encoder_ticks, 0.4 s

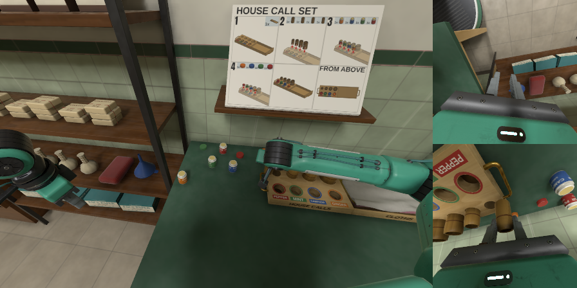R joints 69 56 -80 126 38 -96 97, 562 -291 928, 54 -30 -79, 49 87 1, 33. L joints 111 76 -107 132 90 -84 19, 439 339 999, 13 -1 -99, 59 81 7, 24. Torso joints 615. Base. Head -8 40. Camera 139 -11 1416, 76 -11 -64, -14 -99 0
2833,2682,1139,3484,2481,961,3147,33,3308,2914,833,3549,3072,1090,2267,24,615,0,0,2048,1957,2503

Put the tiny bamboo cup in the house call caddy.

2825,2733,1132,3461,2479,996,3153,30,3308,2913,834,3548,3072,1089,2267,24,614,0,0,2048,1957,2503
